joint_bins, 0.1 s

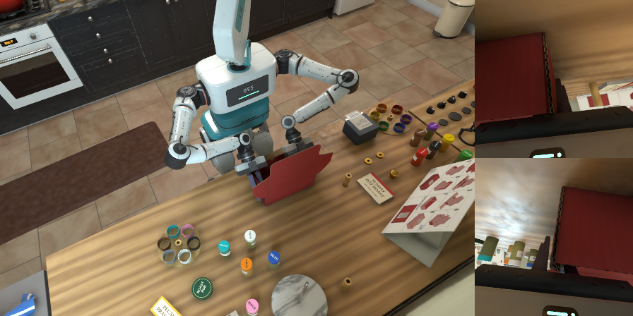R joints 93 32 -117 131 -154 88 -66, 488 -133 29, 78 -7 -63, 7 100 -2, 18. L joints 94 31 -119 128 -156 81 -67, 497 104 23, 77 -3 -63, 3 100 -1, 9. Torso joints 255. Base. Camera 1053 -450 1166, -56 22 -80, 46 89 -7

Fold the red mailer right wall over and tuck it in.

128 128 128 128 129 128 127 34 128 128 128 128 128 128 128 14 128 128 128 128
